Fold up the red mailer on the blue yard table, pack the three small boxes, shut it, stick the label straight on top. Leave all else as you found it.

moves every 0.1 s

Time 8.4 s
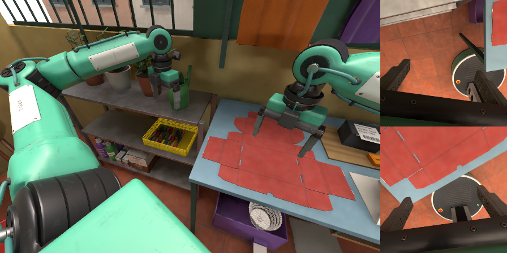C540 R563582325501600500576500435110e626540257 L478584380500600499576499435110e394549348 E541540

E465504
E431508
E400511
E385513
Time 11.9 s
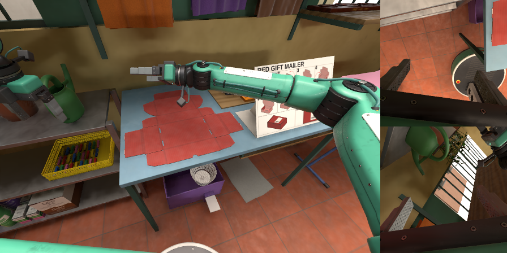C544 R460566380402504519483434427110e596558326 L393582335501600500600499494110e346547258 E504544

R545541582451543513500
R555556575451543511500
R563568564452543510500e506517498
R565571551455543509500e504519498
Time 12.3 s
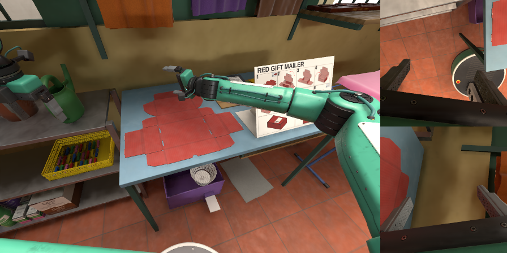C544 R482590410427522565473404503110e600566325 L393582335501600500600499494110e346548258 E504544

R564566538458541507500e502516498
R558549528463539507500e494510502
R550532520467538507500e490506503
R543519514469537507500
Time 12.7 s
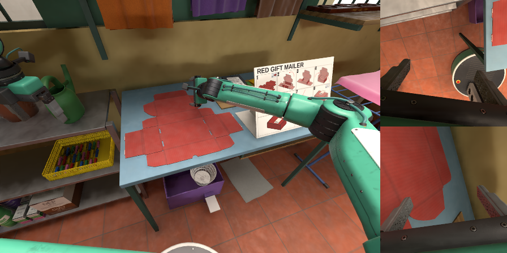C544 R504609422464555576501419559110e600571325 L393583335501600500600499494110e345548258 E504544

R540511507469536509500
R538508500469537510500e483489506
R537505494470538510500e484486505
R532500487471537509500e483485505
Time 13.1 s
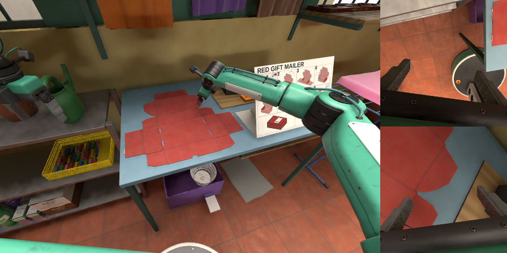C544 R520613422490582557548454575110e594567327 L393582335501600500600499494110e346547258 E504544

R527496482473535509500e484486505
R521493479476532508500e484485504 Le500496500
R516490478478529506500e485486504 Le501497501
R512488477480526505500e485487504
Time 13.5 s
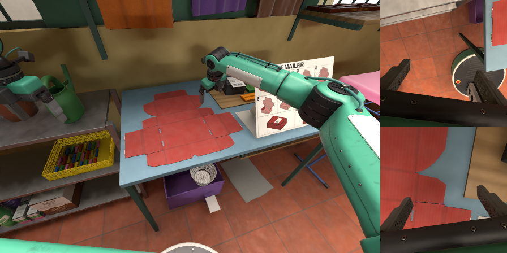C544 R528610414500596527581484556110e590561328 L393582335501600500600499494110e345547258 E504544

R508486478482522504500e487490503
R506487480484518503500e488491502
R504487483487514502500
R503490486490511501500
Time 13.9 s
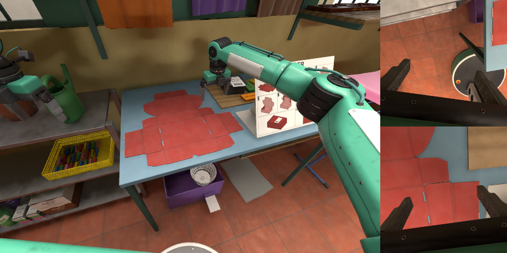C544 R530605407501600506593497536110e587556328 L393582335501600500600499494110e346547258 E504544

R502490490492508501500
R502494492495506501500
hold
R501498498
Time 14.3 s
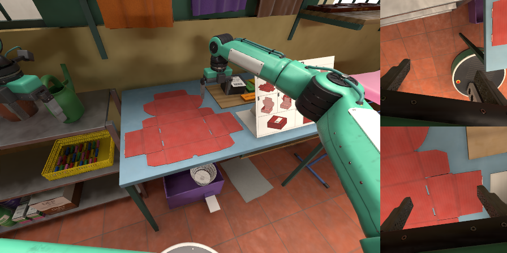C544 R530603404500600500596500529110e586556328 L393582335501600500600499494110e346547258 E504544

hold
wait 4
R502498498
hold
hold
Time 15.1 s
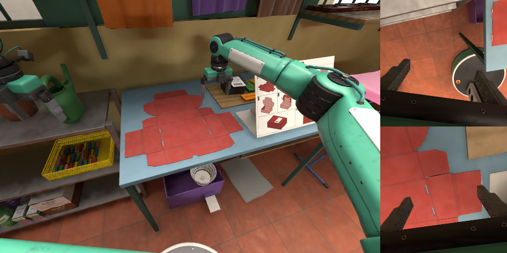C544 R531603404500600500596500530110e586556328 L393582335501600500600499494110e346547258 E504544

R501499498
hold
R501499498500500500496 L502500500500500500496
R500501499 L508504505500499500500
R500503500499500501494 L515508512500497500491e505492517
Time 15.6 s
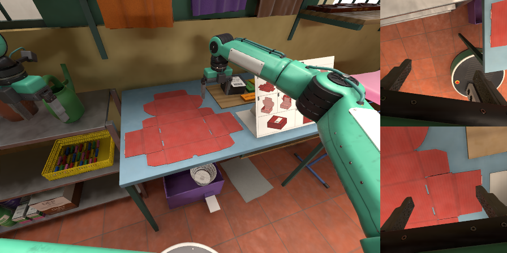C544 R530603404500600500596500530100e586556329 L395583337501600499600499495098e346546259 E504544

R501505502 L524514520500495499500
R501506502500500501490 L531519527501494498492
R500508502500500501500 L535521529501494498500
R500509503500500502489 L536521529501494499491e518488539
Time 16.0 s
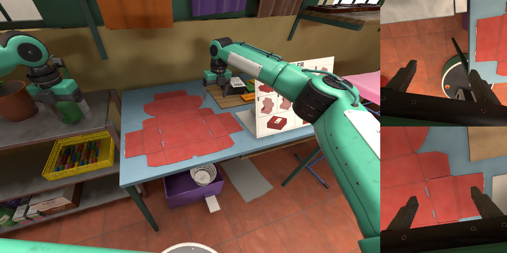C544 R530607406498600499595502530081e585558329 L407592348502600500600498503081e351540271 E504544

R499510503500500502500 L535521530501494499500e520490540
R499510503499500502489 L535521530501493498492e523490540
R499510503499500502500 L535521530501493498500e525490539
R500510503500500502491 L535521530501493498491e527493539
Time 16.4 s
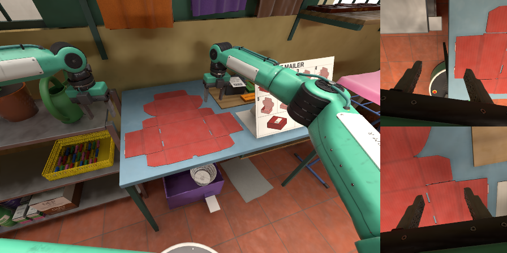C544 R530612407495600498595505530060e583561329 L421601361504600500599496513064e359536287 E504544

R501509503500500502500 L535521530501494498500e529495539
R501508503500500502493 L536520530501494498492
R500507503 L535520530501493498500
R499507502500500501496 L534521530501493498493
